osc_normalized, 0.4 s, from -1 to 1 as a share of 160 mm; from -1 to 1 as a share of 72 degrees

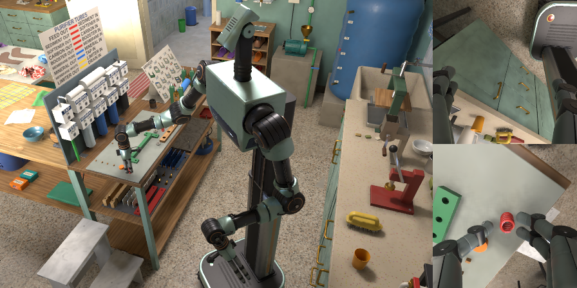R 462 -479 42, 0 0 -100, 20 98 0, 30, tips 0 -24 145, 12 23 146, -12 23 146. L 223 313 77, -36 17 -92, -5 -99 -16, 126, tips 0 75 145, 12 -74 147, -12 -74 147. Base. Camera 617 969 1293, -33 -71 -62, -90 43 -1

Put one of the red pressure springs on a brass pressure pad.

[0.000, 0.000, 0.000, 0.000, 0.000, 0.000, 0.73, 0.000, 0.032, 0.000, 0.000, -0.034, 0.000, 0.000, -0.039, 0.000, 0.000, 0.000, 0.000, 0.000, 0.000, 0.000, -1.00, 0.000, 0.000, 0.000, 0.000, 0.000, 0.000, 0.000, 0.000, 0.000, 0.000, 0.000, 0.000]
